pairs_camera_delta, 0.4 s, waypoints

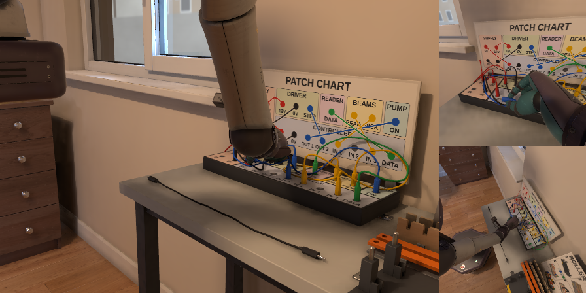R 78 24 938, -25 52 82, 74 -45 51, 0, tips 15 37 125, 17 57 127, 6 45 65, -10 42 58, -22 41 53. Base. Camera 332, 1 -97 -25

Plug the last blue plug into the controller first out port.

position x=+5 y=+24 z=+12 rotation rx=-2.9 ry=-1.6 rz=+0.3 thumb thumb_x=+1 thumb_y=+10 thumb_z=-3 index index_x=+1 index_y=-9 index_z=-3 middle middle_x=+0 middle_y=+0 middle_z=-2 ring ring_x=+0 ring_y=+1 ring_z=-2 little little_x=+0 little_y=+1 little_z=-2 | base forward=+0 left=+0 turn_left=+0.0
